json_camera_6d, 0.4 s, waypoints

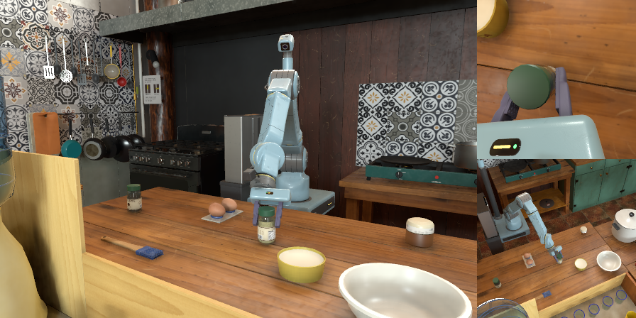R 49 158 879, -16 85 -51, -97 -4 25, 45. Camera 347, -1 -99 -15
{"arm": {"position": [0.049, 0.158, 0.879], "rotation": [-0.192, -0.531, -0.826, -0.968, -0.038, 0.249], "gripper": 0.045}}

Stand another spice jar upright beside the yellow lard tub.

{"arm": {"position": [0.053, 0.135, 0.873], "rotation": [-0.191, -0.531, -0.825, -0.968, -0.038, 0.249], "gripper": 0.036}}
